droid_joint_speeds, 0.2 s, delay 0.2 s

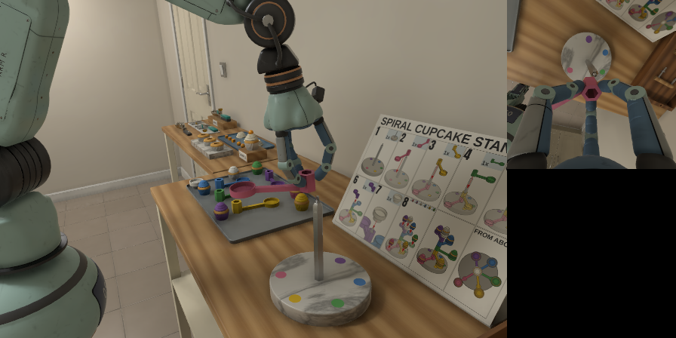R joints 31 18 96 5 52 61, 460 -268 1122, 16 -7 -98, -9 -99 6, 22, tips 0 -21 146, 17 10 146, -15 8 146. Torso joints 314. Base. Camera 140 -759 1344, 39 86 -33, 90 -44 -8

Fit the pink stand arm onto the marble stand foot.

[0.01, 0.01, -0.01, 0.00, -0.01, 0.06, 0.95, 0.000, 0.000, 0.000, 0.000, 0.000, 0.000, 0.000, 0.000, 0.000, 0.000, 0.000, 0.000, 0.00]
